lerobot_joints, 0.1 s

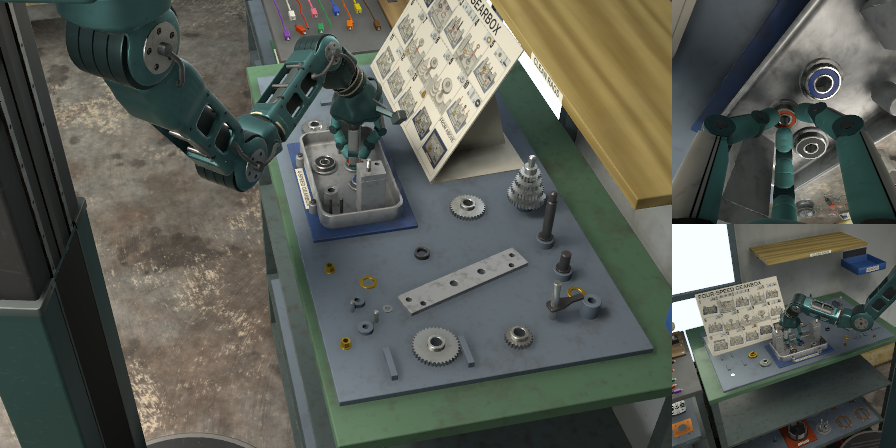R joints -64 25 81 -24 -74 -143, 336 424 916, 0 0 -100, -89 -45 0, 18, tips 0 -15 152, 19 11 156, -14 8 154. Torso joints 767. Base. Camera 385 -923 1941, -5 75 -66, 100 6 -1
{"j1.pos": -63.7, "j2.pos": 25.0, "j3.pos": 81.2, "j4.pos": -23.7, "j5.pos": -73.7, "j6.pos": -143.1, "grip.pos": 12, "thumb_x.pos": 0.0, "thumb_y.pos": -14.6, "thumb_z.pos": 151.9, "index_x.pos": 18.7, "index_y.pos": 10.8, "index_z.pos": 155.5, "middle_x.pos": -13.8, "middle_y.pos": 8.0, "middle_z.pos": 153.7, "t1.pos": 767.2, "forward.pos": 0.0, "left.pos": 0.0, "turn_left.pos": 0.0}

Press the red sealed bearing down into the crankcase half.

{"j1.pos": -63.8, "j2.pos": 25.0, "j3.pos": 80.7, "j4.pos": -23.8, "j5.pos": -73.4, "j6.pos": -142.9, "grip.pos": 13, "thumb_x.pos": 0.0, "thumb_y.pos": -15.4, "thumb_z.pos": 152.4, "index_x.pos": 13.4, "index_y.pos": 7.6, "index_z.pos": 152.8, "middle_x.pos": -19.6, "middle_y.pos": 10.7, "middle_z.pos": 156.2, "t1.pos": 767.3, "forward.pos": 0.1, "left.pos": 0.0, "turn_left.pos": 0.0}
